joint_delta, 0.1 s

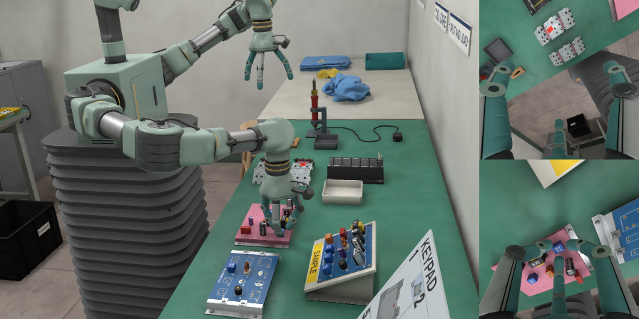R joints 88 40 -98 92 -121 97 -8, 535 -234 42, 0 0 -100, -86 -51 0, 26, tips 0 -21 147, 19 11 146, -18 10 147. L joints 121 45 -92 109 -107 126 -67, 417 213 311, 0 0 -100, 0 -100 0, 142, tips 0 82 147, 71 -41 147, -71 -41 147. Torso joints 315. Base. Camera 753 -1245 637, -27 89 -37, 96 26 -8

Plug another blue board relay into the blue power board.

R490498500497496491503500t500500500i500501500m500500500 B500500500
